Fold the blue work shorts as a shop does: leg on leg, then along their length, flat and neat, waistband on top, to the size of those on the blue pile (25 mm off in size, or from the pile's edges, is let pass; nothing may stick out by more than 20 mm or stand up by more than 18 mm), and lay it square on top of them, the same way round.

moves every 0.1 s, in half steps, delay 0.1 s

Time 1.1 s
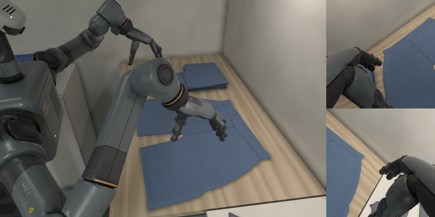C536 R517609372500600499598500521096t517487622i529606624m506607625r482607621e450613306 L477604477500600500402500478096t517513622i529394623m506393625r482393621e406601536

hold
B505500506
B517500520
R504502504 B532501539
L508506508 B543502554
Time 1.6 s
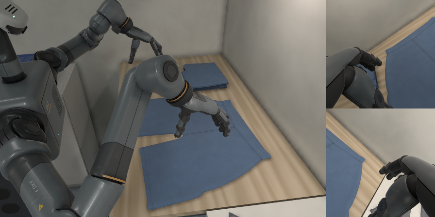C536 R521608378501600500597499525096t517487622i529606624m506607625r482607621e455613309 L478603482500600500403501475096t517513622i529394623m506393625r482393621e406601538

B548503559
B545502554
B535502540
B520501522
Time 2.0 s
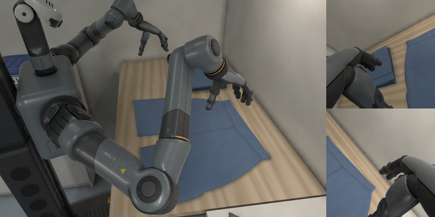C536 R546609412500600499591501541096t517487622i529606623m506607625r482607621e490613331 L485605507499600499409499459096t517513622i529394623m506393625r482393621e402602548

L494494492
R494496492 L496496492
hold
hold
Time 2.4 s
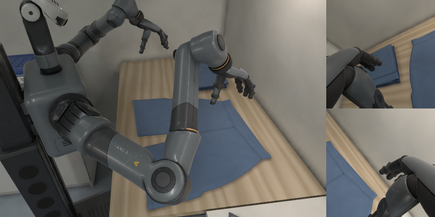C536 R547608415500600499590500543096t517487622i529606623m506607625r482607621e498613337 L485604509500600500410500457096t517513622i529394623m506393625r482393621e402602550

hold
hold
R498498498
hold
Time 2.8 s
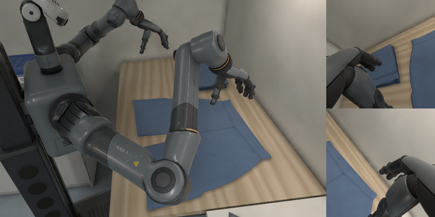C536 R548609416500600499590500543096t517487622i529606623m506607625r482607621e497613336 L485604509500600500410500457096t517513622i529394623m506393625r482393621e402602550

hold
hold
R500496500 L500496500
R500484500e500484500 L500484500e500484500
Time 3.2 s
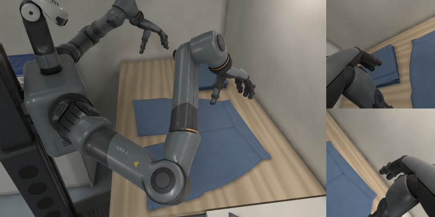C536 R548609416500600499590500543096t517487622i529606623m506607625r482607621e497613336 L485604509500600500410500457096t517513622i529394623m506393625r482393621e402602550

R500466500e500466500 L500466500e500468500
R498456500e500458500 L498456500e500458500
R498458500e500460500 L498458500e500458500
R500466500e498464498 L500466500e498462500
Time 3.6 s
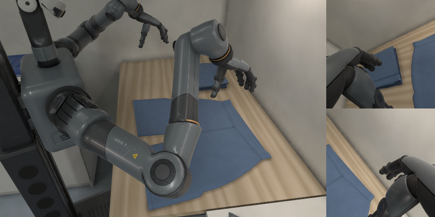C536 R548601416500600499590500543096t517487622i529606623m506607625r482607621e498607337 L485596509500600500410500457096t517513622i529394623m506393625r482393621e403595550

R500482500e498478498 L502482500e498478500
hold
L500500500
R502498500
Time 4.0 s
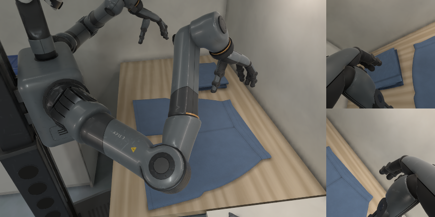C536 R547598416500600499590500543096t517487622i529606623m506607625r482607621e497602336 L485593509500600500410500457096t517513622i529394623m506393625r482393621e402590550

hold
Lm500501500r500501500
R502502500500498500500t500506502i499494501m500494500r501494500 L500504496500502500500t500495502i499506501m500506500r501506500
R506504500500496500500t500511502i499489501m500488500r501488500 L502514490500508500500t500489502i499511501m500512500r501511500
R510510498500494500500t500512501i499489501m500488500r501488500 L505524484500514500500i499511501m500512500r501512500
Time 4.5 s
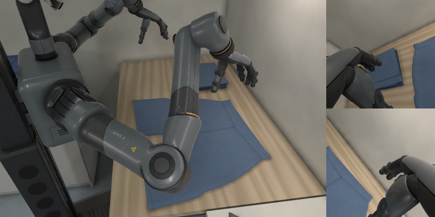C536 R548598416500600499590500544096t517488622i529604624m506605625r482605621e497602336 L485593509500600500410500457096t517512622i529396624m506395625r482395621e402591550

R514514497500490500500t500511500i499488500m500488500r501489500 L507532478500518500500t500489500i499512500m500512500r501512500
R518518495500488500500t500510500i499488500m500488500r501488500 L509540470500522500500t500490500i499512500m500512500r501512500
R522520497500486500500t500511500i499489500m500488500r501489500 L511548462500526500500t500490500i499511500m500511500r501511500
R524524497500484500500t500505500i500499500m500499500r500495500 L512552458500528500500t500491500i500504500m500505500r500505500
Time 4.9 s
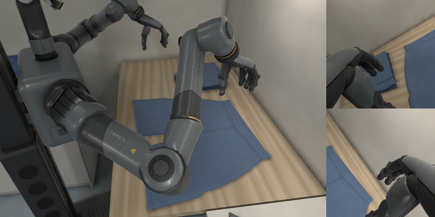C536 R551600415500600499587500550068t517504624i527587625m506589625r484589621e497603336 L486600504500600500405500470068t517497624i527413625m506411625r484412621e402595550

R524526497502482500500t500514499i500495500m500498500r500497500 L512550458500530500500t500497500i500503500m500504500r500503500
R524524497502482500500t500502500i500498500m500497500r500498500 L512550458500530500500t500498500m500502500r500502500
R522524495500484500500t500504500i500496500 L512550456500530500500m500501500
R522526495500484500500t500497500i500500499 L510546454500530498500t500491499i500505499m500503499
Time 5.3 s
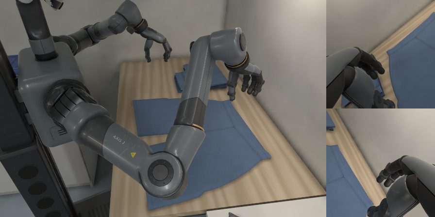C536 R556606415500600500579500561050t517515624i527581625m506583625r484582621e496606336 L489611494499600500400500492055t517490624i527419625m506418625r484418621e404601549

R522526497500484498500i500500499 L510544452500528498500t499500500i500501500m500501500
R522526499500484498500i500501500 L510544452498528500500t500494500i500503500m500502500
R522526497500484500500 L512542452498530500500t500502500i500498500m500499500
R522526497500484500500 L512540450500530500500i500498500m500499500
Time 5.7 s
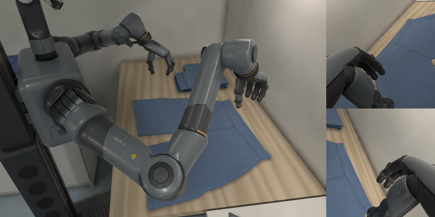C536 R561612414500600500571500570052t517513624i527581624m506581625r484581621e496609336 L491621484500600500401500514049t517486624i526421625m506420624r484419621e407607547

R522526497500484500500 L512536448500530500500
R522528497502482500500 L512536446500530500500
R522530499502480500500 L510536442500530500500
R522530497500480500500 L510534438500528500500
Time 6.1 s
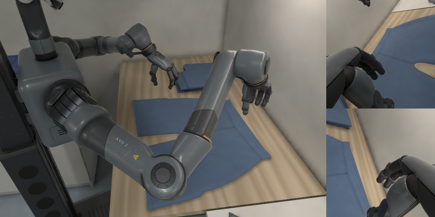C536 R566618413500600500561500579052t517513624i527581625m506581625r484581621e496611338 L494630472500600500407500537051t517487624i527419625m506419624r484419621e414612544

R524532497500480500500 L508534434500528500500
R526534497500478498500 L503534430498530500500
R526534499500478498500 L501532426498530498500
R524534499500478500500 L499530424500528498500
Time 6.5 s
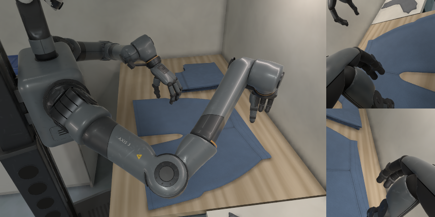C536 R572625413500600500547500588052t517513624i527581625m506581625r484581621e498613341 L496638457500600500418499557051t517487624i527419625m506419624r484419621e423617539

R524534497500478500500 L497528424500528500500
R522536497500478500500 L495528422500530500500
R522536497498480500500 L495528422498530500500
R520534499500478500500 L495526422498530500500
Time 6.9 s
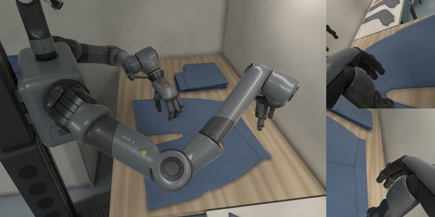C536 R577633412500600500531500595052t517513624i527581625m506581625r484581621e500614346 L495644440500600501433500574051t517487624i527419625m506419624r484419621e432620531

R518532501500478498500 L493524424500530500500
R514534501500480498500 L493524424500528500500
R512532500500480500500 L493522426498526500500
R510534500500482500500 L493522424498520500500
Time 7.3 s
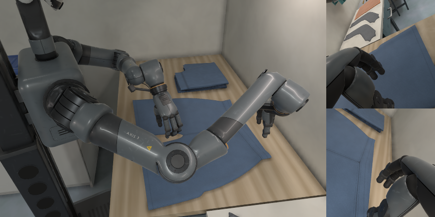C536 R581640412500600500515500599052t517513624i527581625m506581625r484581621e503614352 L494650423500600501451499587051t517487624i527419625m506419624r484419621e442622521

R508534504498486500500 L495524422500510500500
R508536504498488500500 L493526418500506498500
R508536502500488498500 L493524418498506498500
R508536502500488498500 L491524420498506500500
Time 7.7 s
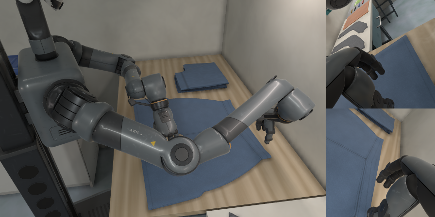C536 R584648413500600500503500600052t517513624i527581625m506581625r484581621e505615358 L493656405500600501461499592051t517487624i527419625m506419624r484419621e449624509

R508534502500488500500 L491524420500506500500
R506534502500486500500 L489522418500506498500
R504536502500486500500 L489520418498504498500
R504532502500488500500 L489518424498504500500e520486441
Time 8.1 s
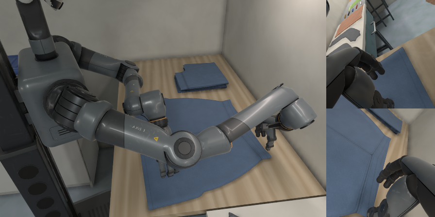C536 R585656413500600500493500600052t517513624i527581625m506581625r484581621e507615364 L491661387500600501466499594051t517487624i527419625m506419624r484419621e454625494

R502528500500490500500 L490514434500506500500e526462453
R502520500498492498500 L492510450e525454465
R500516500498494500500 L493506464498502498500e519460477
R500508502500496500500 L495502478e511474486
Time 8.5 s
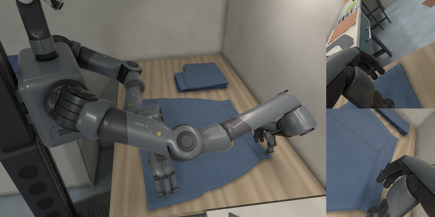C536 R586663413500600500485500599052t517513624i527581625m506581625r484581621e508614369 L489664372500600501469499595051t517487624i527419625m506419624r484419621e459619482

hold
R500500500 L500500500
hold
hold
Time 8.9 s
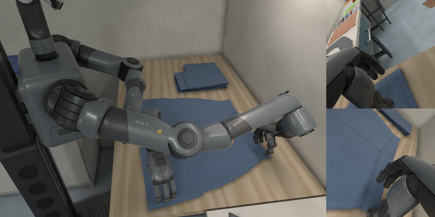C536 R586664413500600500483500599052t517513624i527581625m506581625r484581621e508613370 L488665370500600500469500595051t517487624i527419625m506419624r484419621e460615481

R498504502 L498504500
R496510506502500500500 L496510500500502500500e504490502
R494514510 L494512500e506484502
R494514510502498500500 L496512500e504488502
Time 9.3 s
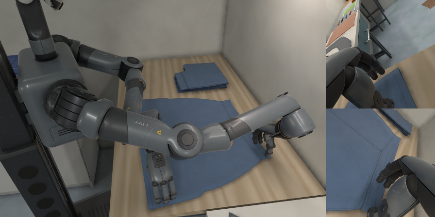C536 R586666414500600501483499599052t517513624i527581625m506581625r484581621e508614370 L487666370500600500470500595051t517487624i527419625m506419624r484419621e461615481

R494514510 L494514500498502500500e504490502
R494514510502498500500 L494514500e504488502
R496510506 L496510500e502492502
R500504502
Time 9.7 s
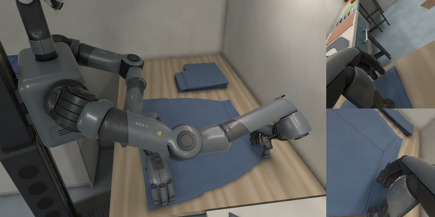C536 R584669416500600502481498598052t517513624i527581625m506581625r484581621e508616371 L486669369500600499471501596051t517487624i527419625m506419624r484419621e462612481

hold
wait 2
R500500500 L500500500
R500504500 L500504500
R498506500 L500506500
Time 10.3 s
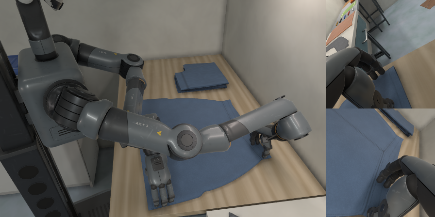C536 R585669416500600502481498598052t517513624i527581625m506581625r484581621e508616371 L486670369500600499471501596051t517487624i527419625m506419624r484419621e462612481

R498506500 L500506500
R500506500 L498506500
R500506502 L498506500
R500506502 L500506500
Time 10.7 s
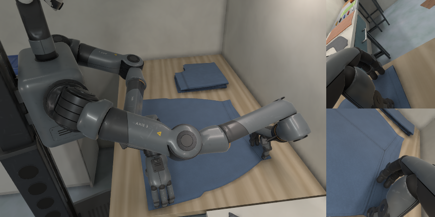C536 R584671416500600502482498598052t517513624i527581625m506581625r484581621e507616372 L486671369500600499471501596051t517487624i527419625m506419624r484419621e461612481

R500508500 L500508500
L500508500
L502508502
L502508502
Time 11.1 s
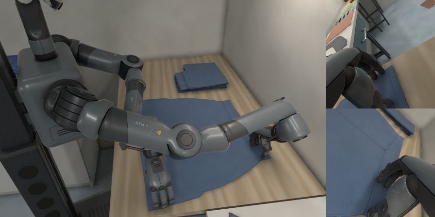C536 R584671416500600502481498598052t517512624i527581625m506581625r484581621e508616372 L486672369500600499471501596052t516488623i527419625m506419624r484419621e461613481

Rm500501500
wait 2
Rt500504500i500497500m500497500r500497500 Lt500496500i500503500m500503500r500503500
R500508502t500505500i500495500m500495500r500495500 L500508504t500495500i500505500m500505500r500505500
R498508504r500495500 L500508506r500505500
R498508506t500505500i500495500m500495500r500495500 L500506506t501495500i500505500m500505500r500505500
